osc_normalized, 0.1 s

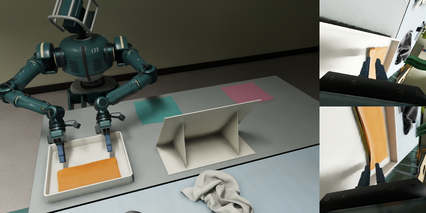R 660 -118 55, 68 6 -73, 73 7 68, 16. L 643 82 58, 68 6 -73, 73 6 68, 16. Base. Camera 1531 134 807, -83 17 -53, 21 98 -2

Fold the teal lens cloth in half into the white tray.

[-0.047, 0.003, 0.070, -0.003, 0.061, 0.000, 0.61, -0.049, 0.002, 0.071, -0.005, 0.057, 0.000, 0.61, 0.000, 0.000, 0.000]
